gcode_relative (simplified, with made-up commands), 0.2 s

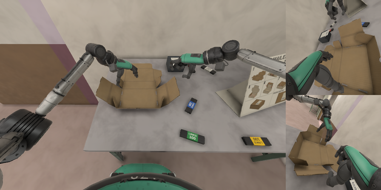R 550 -177 958, 9 30 -95, 44 84 31, 33, tips 16 14 109, 15 80 110, 6 43 75, -10 40 66, -21 39 59. L 555 85 913, 0 0 -100, -58 82 0, 96, tips 15 13 123, 21 -105 124, 4 -106 125, -12 -107 122, -28 -102 104. Base. Head 0 46. Camera 121 0 1319, 62 0 -78, 0 -100 0

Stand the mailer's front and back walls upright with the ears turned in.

T1 G91 G1 X0.0 Y0.0 Z0.0 A0.0 B0.0 C0.0 S59.8
T1 M100 (thumb) -0.9 -13.4 11.3
T1 M100 (index) 2.9 16.7 11.2
T1 M100 (middle) -1.5 23.8 35.1
T1 M100 (ring) -2.0 8.8 31.4
T1 M100 (little) 0.4 2.0 21.6
